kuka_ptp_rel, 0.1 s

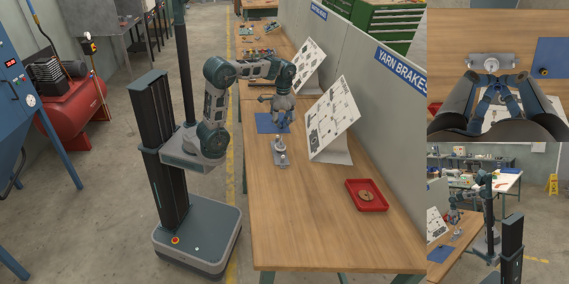R joints 36 -84 1 106 3 69 -21, 430 153 167, 7 5 -100, 40 91 7, 14, tips 0 -17 157, 16 0 157, 0 17 157, -18 0 157. Torso joints 579. Base. Camera 561 -870 827, -34 72 -61, 92 40 -4

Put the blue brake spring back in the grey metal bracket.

PTP_REL {A1 0.15, A2 0.07, A3 0.69, A4 0.75, A5 0.34, A6 -0.90, A7 -0.70}
GRIP(0.0)
